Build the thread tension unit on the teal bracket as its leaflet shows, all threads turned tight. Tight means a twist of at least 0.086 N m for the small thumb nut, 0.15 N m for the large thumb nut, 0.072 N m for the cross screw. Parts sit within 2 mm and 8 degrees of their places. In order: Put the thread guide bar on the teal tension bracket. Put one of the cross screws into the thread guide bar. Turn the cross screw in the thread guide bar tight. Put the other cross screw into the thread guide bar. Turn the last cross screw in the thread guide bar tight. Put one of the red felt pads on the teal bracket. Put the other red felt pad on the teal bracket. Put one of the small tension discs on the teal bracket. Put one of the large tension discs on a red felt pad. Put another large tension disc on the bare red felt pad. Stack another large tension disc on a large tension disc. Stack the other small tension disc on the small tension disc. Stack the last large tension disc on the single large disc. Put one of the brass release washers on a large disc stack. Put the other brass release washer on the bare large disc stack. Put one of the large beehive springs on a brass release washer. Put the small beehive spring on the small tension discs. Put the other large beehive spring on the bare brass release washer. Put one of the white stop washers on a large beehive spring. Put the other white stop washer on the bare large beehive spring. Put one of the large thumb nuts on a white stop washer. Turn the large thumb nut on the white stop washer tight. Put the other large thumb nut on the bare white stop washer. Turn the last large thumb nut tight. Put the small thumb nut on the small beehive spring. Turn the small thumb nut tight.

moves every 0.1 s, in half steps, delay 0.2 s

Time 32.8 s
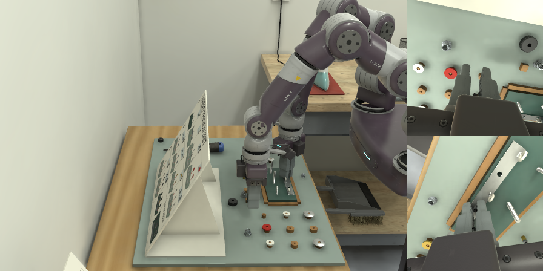C526 R562684564499600500419499441008e591565579 L533676514500600500500500600017e577565512

R501498498497614501500
R501498498497614501500
R501498498499614502500
R498498499497612501500
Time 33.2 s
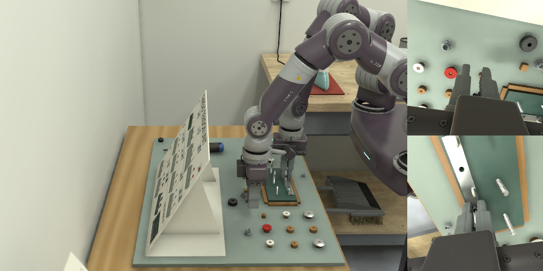C526 R562685564499600500402499521008e591565579 L533676514500600500500500600017e577565512

R498498499497612501500
R498498499497614501500
R498498499499612502500
R498498499499612502500
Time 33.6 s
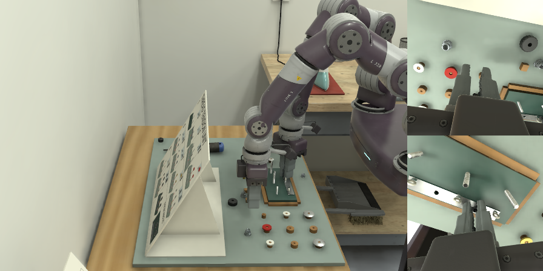C526 R562685564499600500460499592008e591565579 L533676514500600500500500600017e577565512

R498498499497612501500
R498498499497612501500
R499498502499614502500
R499498502499614502500
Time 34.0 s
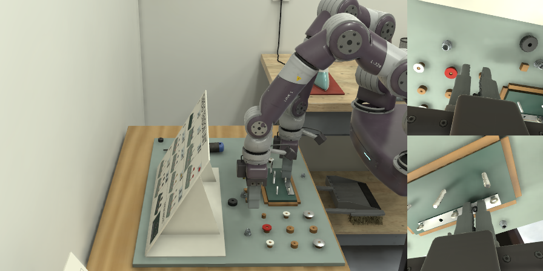C526 R562685564500600500541500591008e591565579 L533676514500600500500500600017e577565512

R499498502499614502500
R499498502499614502500
R499498502499614502500
R499498502499614502500
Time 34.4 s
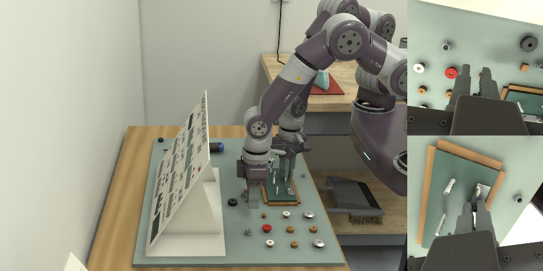C526 R562685563500600500595500531008e591565579 L533676514500600500500500600017e577565512

R501498503499612502500
R502498501499612502500
R502498501499606502510
R502498501500566500506
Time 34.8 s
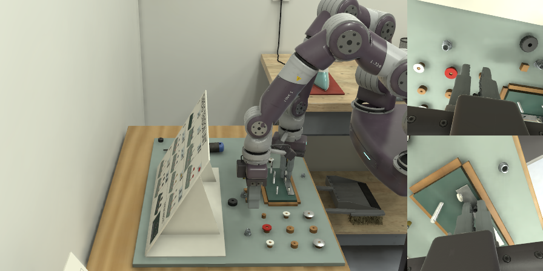C526 R562685563499600500591501459008e591565579 L533676514500600500500500600017e577565512

R502498501500524500500
hold
hold
hold
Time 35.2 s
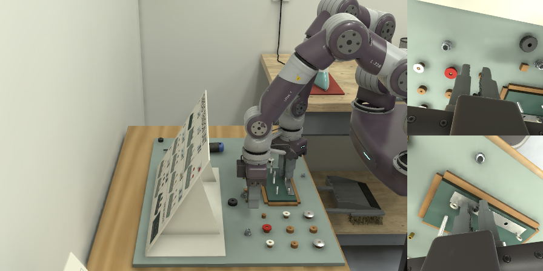C526 R562685564499600500567501426014e591565579 L533676514500600500500500600017e577565512

R502498501500452500500
R502498501502406501500
R502498501502390501500
R502498501500388500500
R502500501501386498500
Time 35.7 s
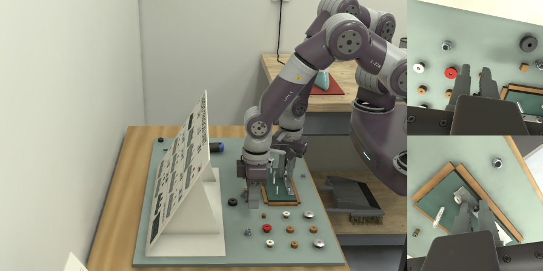C526 R562685564499600500592501462014e591565579 L533676514500600500500500600017e577565512

R502500501503388499500
R502498501502388501500
R502498501500386500500
R502498501500386500500
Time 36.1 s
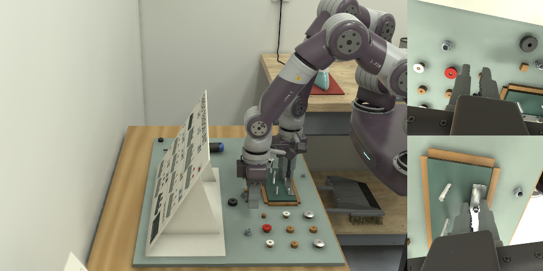C526 R562685564499600501590501543014e591565579 L533676514500600500500500600017e577565512

R502498501500388500500
R502498501503388499500
R500498500503388499500
R501500498500388500500
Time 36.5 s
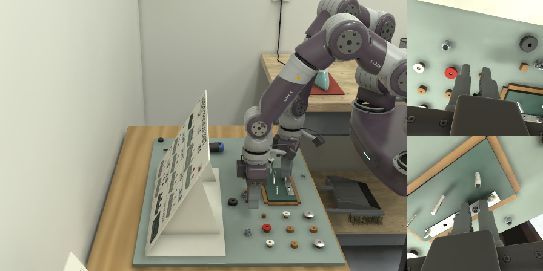C526 R562684564499600500528501596014e591565579 L533676514500600500500500600017e577565512

R503500499500388500500
R503498502502386501500
R502498501502386501500
R502498501502388501500
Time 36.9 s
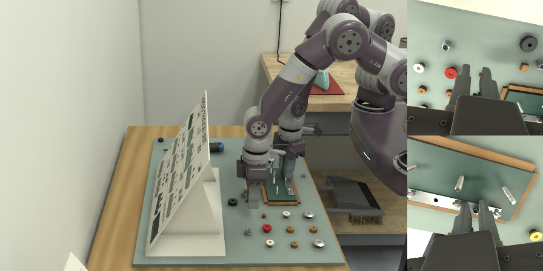C526 R562685563499600500448500585014e591565579 L533676514500600500500500600017e577565512

R502498501503388499500
R502498501503388499500
R502500501500386500500
R502500501500386500500
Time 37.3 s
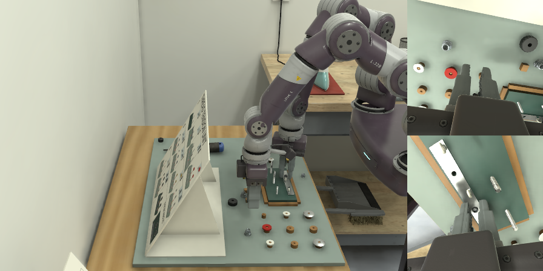C526 R562684564499600500402499518014e591565579 L533676514500600500500500600017e577565512

R502498501502386501500
R502498501502388501500
R502498501500388500500
R502500501500388500500
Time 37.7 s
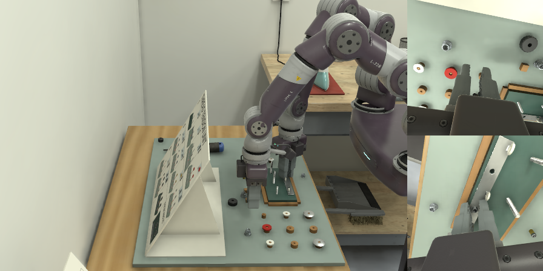C526 R562684564499600500428499431014e591565579 L533676514500600500500500600017e577565512

R502498501502386501500
R502498501502386501500
R502498501500396500500
R502500501500434500500
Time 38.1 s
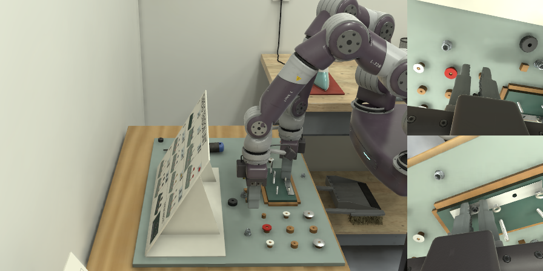C526 R562684564499600500503500400014e591565579 L533676514500600500500500600017e577565512

hold
hold
R502498501500500500486
hold
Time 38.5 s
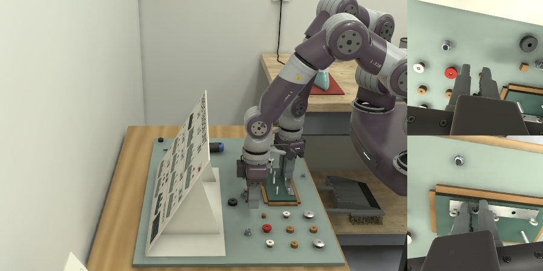C526 R562685564499600500532500405014e590565579 L533676514500600500500500600017e577565512

hold
hold
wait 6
R502498501500548500500
R502498501500594500500
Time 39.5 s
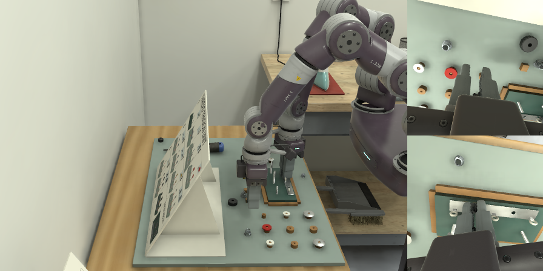C526 R562685564499600500532500405008e590565579 L533676514500600500500500600017e577565512

R502498501499610502500
R502498501499612502500
R502498501498612499500
R502498501498612499500
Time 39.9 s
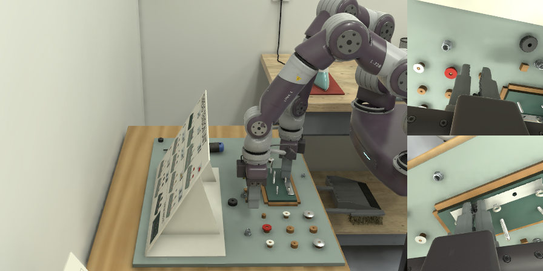C526 R562685564499600500469500405008e590565579 L533676514500600500500500600017e577565512

R502498501500614500500
R502498501500614500500
R502498501499612502500
R502498501497614501500
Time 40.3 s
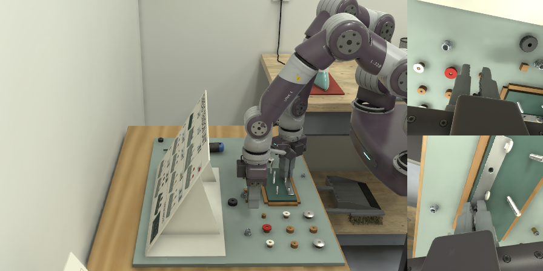C526 R562685564499600500408499460008e590565579 L533676514500600500500500600017e577565512

R500498500497612501500
R500498500498612499500
R500498500500612500500
R500498500499614502500
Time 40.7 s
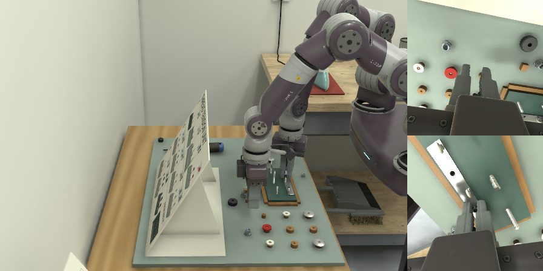C526 R562685564499600500409499541008e591565579 L533676514500600500500500600017e577565512

R500498500499612502500
R500498500497612501500
R500498500497614501500
R499498502499614502500
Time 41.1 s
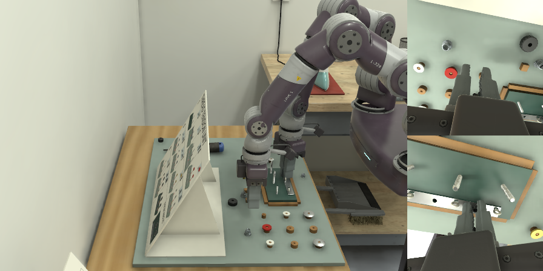C526 R562685564499600501469499595008e591565579 L533676514500600500500500600017e577565512

R499498502499614502500
R499498502499612502500
R499498502499612502500
R499498502499612502500
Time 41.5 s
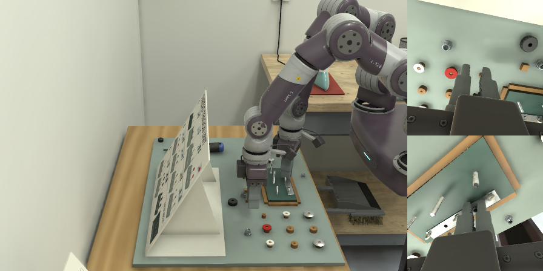C526 R562685564499600500551500586008e591565579 L533676513500600500500500600017e577565512

R501498503499612502500
R501498503499612502500
R501498503499612502500
R501498503499612502500
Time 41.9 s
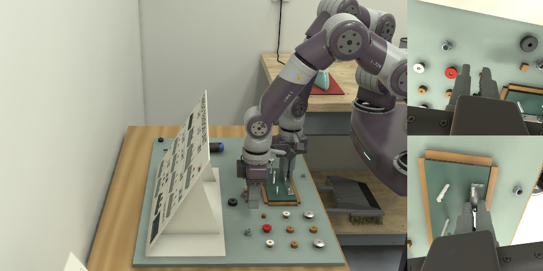C526 R562685564499600500598501520008e591566579 L533676514500600500500500600017e577565512

R501498503499612502500
R501498503499604502510
R501498503500568500506
hold
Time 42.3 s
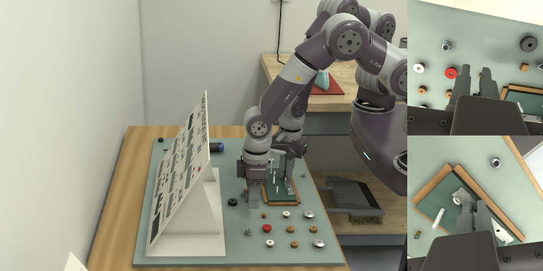C526 R562685564499600500581501441008e591566579 L533676514500600500500500600017e577565512

R502498501500504500500
hold
hold
R504498500500452500500
R503498499500406500500
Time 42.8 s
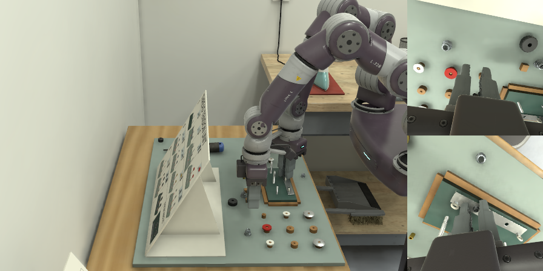C526 R562685564499600500567501426014e591566579 L533676514500600500500500600017e577565512

R502498501500388500500
R502500501502388501500
R502500501502388501500
R502498501500386500500
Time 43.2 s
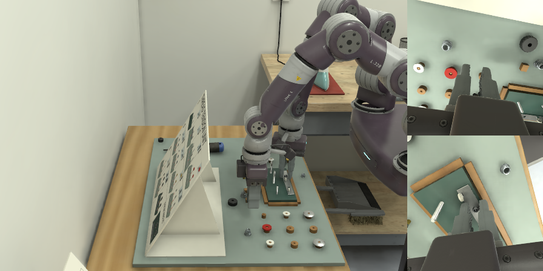C526 R562685564499600500598501482014e591565579 L533676514500600500500500600017e577565512

R502498501501386498500
R502498501502388501500
R502498501502386501500
R502498501501386498500
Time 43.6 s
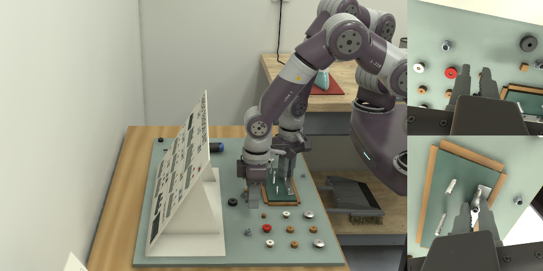C526 R562685564499600500579501561014e591565579 L533676514500600500500500600017e577565512

R502498501501388498500
R502500501500388500500
R502500501502388501500
R502498501502386501500
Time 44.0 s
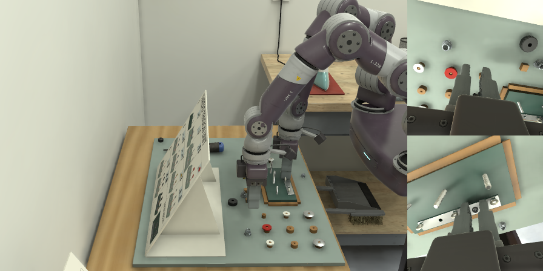C526 R562685564499600500497500600014e591565579 L533676514500600500500500600017e577565512

R502498501502386501500
R502498501500388500500
R503498499501388498500
R502498501503386499500
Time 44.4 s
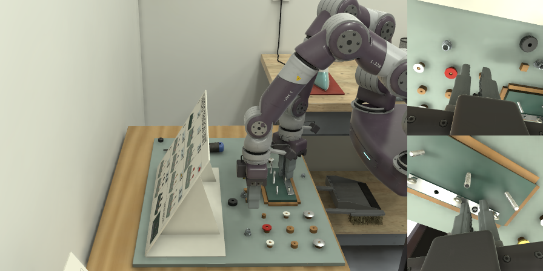C526 R562685564499600500424499565014e591565579 L533676514500600500500500600017e577565512

R500498500502388501500
R502498501502388501500
R502500501500386500500
R502500501500386500500
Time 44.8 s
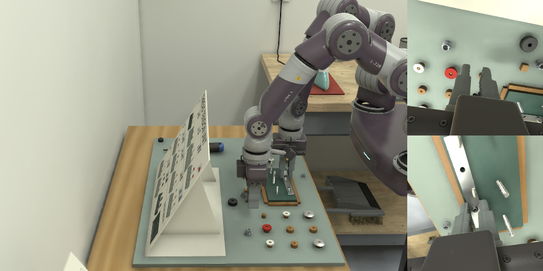C526 R562685564499600500400499497014e591565579 L533676514500600500500500600017e577565512

R502498501502388501500
R502498501502388501500
R502498501500388500500
R502500501500388500500
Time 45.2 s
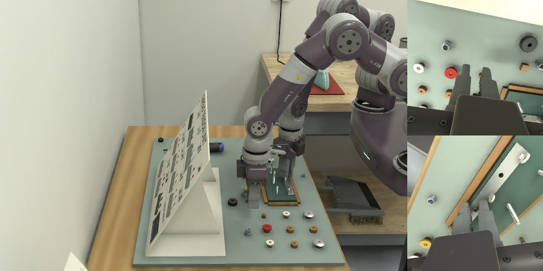C526 R562685564499600500435500424014e591565579 L533676514500600500500500600017e577565512

R502498501502388501500
R503498499502394501500
R503498499500434500500
R502500501500476500500
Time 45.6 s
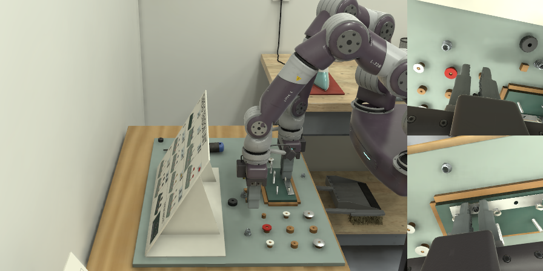C526 R562685564499600500513501401014e591565579 L533676514500600500500500600017e577565512

hold
R502498501500500500486
hold
hold
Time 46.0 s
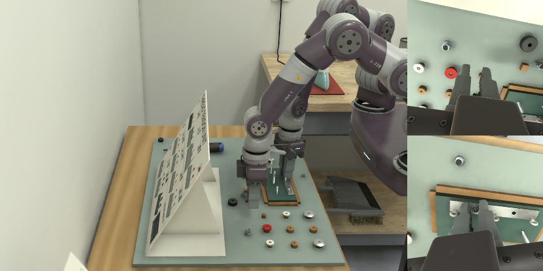C526 R562685564499600500532501405014e590565579 L533676514500600500500500600017e577565512

hold
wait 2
R502498501500546500500
R502498501499594502500
R502498501497612501500
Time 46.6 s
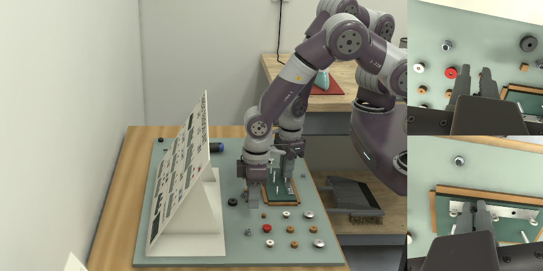C526 R562685564499600500532501405008e590565579 L533676514500600500500500600017e577565512

R502498501498612499500
R502498501500612500500
R502498501500612500500
R502498501498612499500
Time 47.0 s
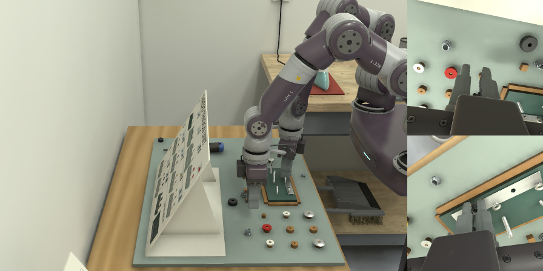C526 R562685564499600500458499409008e590565579 L533676514500600500500500600017e577565512

R502498501497612501500
R502498501499614502500
R502498501500614500500
R502498501498612499500
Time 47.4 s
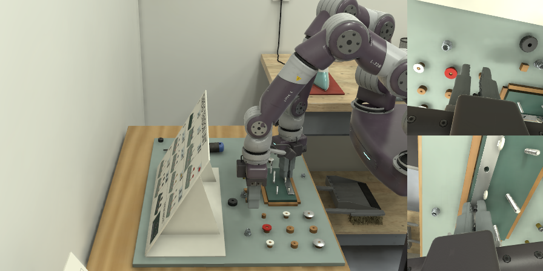C526 R562685564499600500405499469008e591565579 L533676514500600500500500600017e577565512

R500498500498612499500
R500498500498614499500
R500498500499614502500
R500498500499612502500
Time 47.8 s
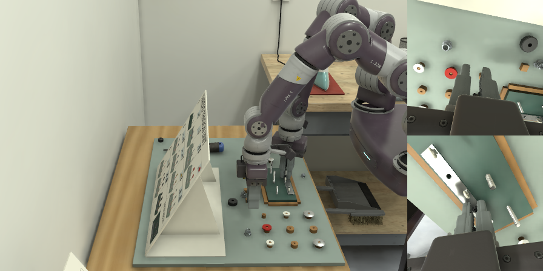C526 R562685564499600500414499550008e591565579 L533676514500600500500500600017e577565512

R500498500497612501500
R500498500497612501500
R500498500499612502500
R500498500499612502500
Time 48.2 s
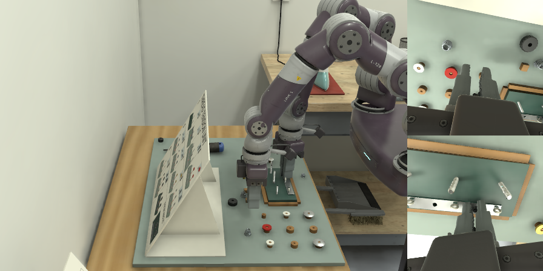C526 R562685564499600500480500598008e591565579 L533676514500600500500500600017e577565512

R500498500497612501500
R500498500497614501500
R502498501499614502500
R502498501499614502500
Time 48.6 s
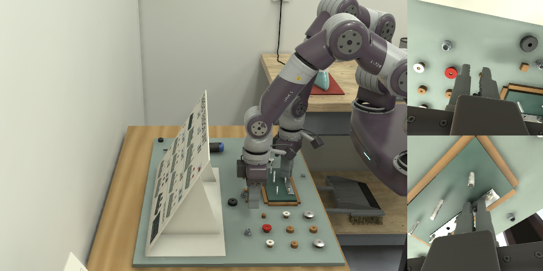C526 R562685564500600500567500574008e591566579 L533676514500600500500500600017e577565512

R502498501499612502500
R502498501498612499500
R502498501498612499500
R502498501499612502500
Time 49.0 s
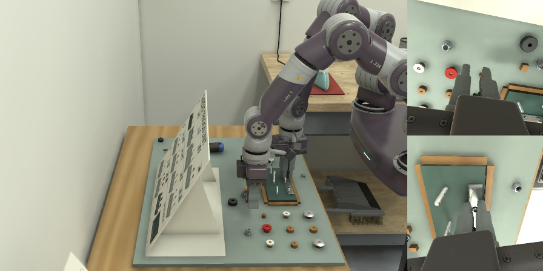C526 R562685564499600500599501510008e591566579 L533676514500600500500500600017e577565512

R502498501499606502510
R502498501500566500505
R502498501500524500500
R502498501
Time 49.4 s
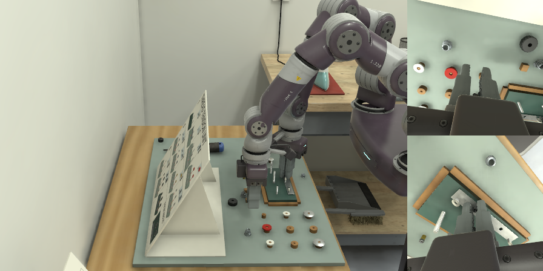C526 R562685564499600500575501434015e591566579 L533676514500600500500500600017e577565512

hold
hold
R502498501500452500500
R502498501502406501500
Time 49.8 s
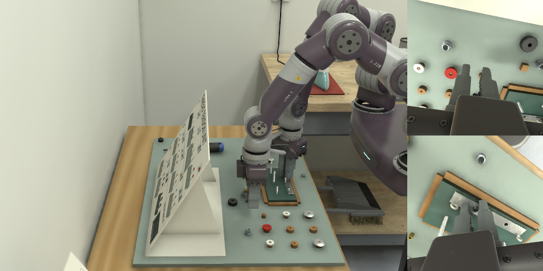C526 R562685564499600500568501427013e591565579 L533676514500600500500500600017e577565512

R502498501502388501500
R502498501503388499500
R502500501501388498500
R502500501500388500500
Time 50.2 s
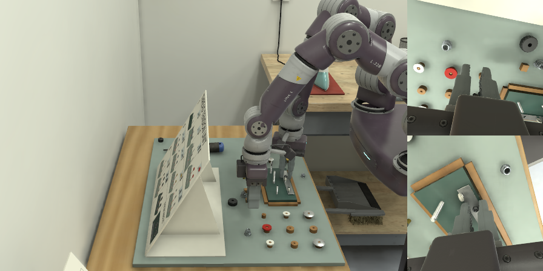C526 R562685564499600500598501483013e591565579 L533676514500600500500500600017e577565512

R502498501500388500500
R502498501500388500500
R502498501502386501500
R502498501502386501500
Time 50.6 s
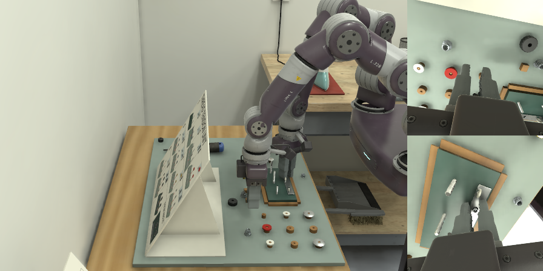C526 R562685564499600500572501569013e591565579 L533676514500600500500500600017e577565512

R503498499503386499500
R503498499501388498500
R500498500500388500500
R502500501502388501500
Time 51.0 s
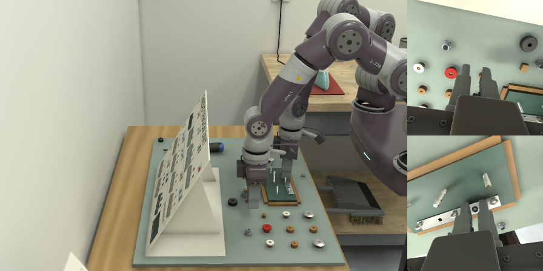C526 R562685564499600500506500600013e591565579 L533676514500600500500500600017e577565512

R502500501502388501500
R502498501503388499500
R502498501503388499500
R502498501500386500500
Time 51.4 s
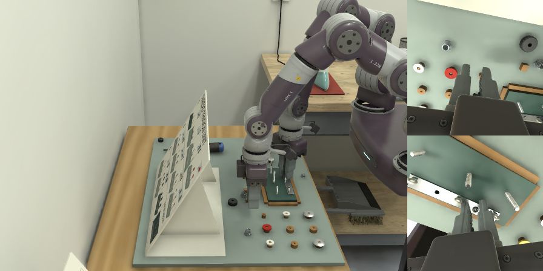C526 R562685564499600500431499572013e591565579 L533676514500600500500500600017e577565512

R502500501500388500500
R502500501502388501500
R502498501502386501500
R502498501500394500500
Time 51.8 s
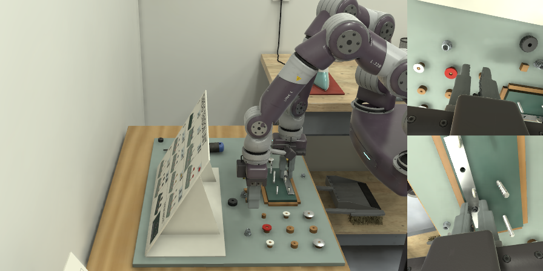C526 R562685564499600500400499497013e590565579 L533676514500600500500500600017e577565512

R502498501500434500500
hold
hold
R502498501500500500487
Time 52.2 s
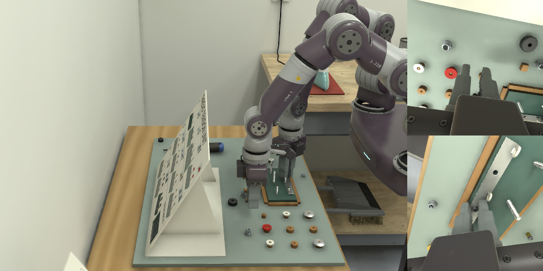C526 R562685564499600500420499440013e590565579 L533676514500600500500500600017e577565512

hold
hold
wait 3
R502500501500542500500
R502500501500584500500
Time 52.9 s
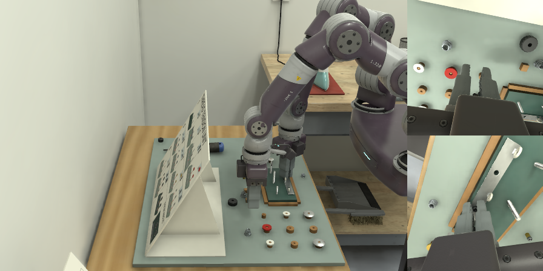C526 R562685564499600500420499440007e590565579 L533676514500600500500500600017e577565512

R502500501500600500500
R502500501499600502500
R502500501499602502500
R500500500498602499500
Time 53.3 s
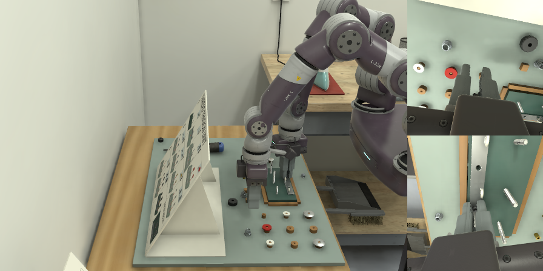C526 R562685564499600500401499484007e590565579 L533676514500600500500500600017e577565512

R500498500498602499500
R500498500499600502500
R500498500499602502500
R500498500497598501500
